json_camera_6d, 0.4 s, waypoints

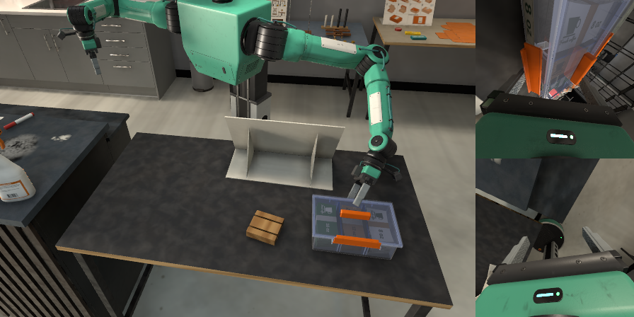R -612 -399 1396, 2 76 65, -45 -57 69, 110. L 383 142 1073, -48 88 -2, -13 -9 -99, 110. Base. Camera 893, -2 -77 -64
{"right": {"position": [-0.612, -0.399, 1.396], "rotation": [-0.892, 0.303, -0.335, -0.452, -0.570, 0.686], "gripper": 0.110}, "left": {"position": [0.383, 0.142, 1.073], "rotation": [0.870, 0.467, -0.159, -0.131, -0.093, -0.987], "gripper": 0.110}, "base": [0.000, 0.000, 0.000]}

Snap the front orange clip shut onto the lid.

{"right": {"position": [-0.612, -0.399, 1.396], "rotation": [-0.892, 0.303, -0.335, -0.452, -0.569, 0.687], "gripper": 0.110}, "left": {"position": [0.384, 0.123, 1.065], "rotation": [0.874, 0.461, -0.154, -0.126, -0.091, -0.988], "gripper": 0.110}, "base": [0.000, 0.000, 0.000]}
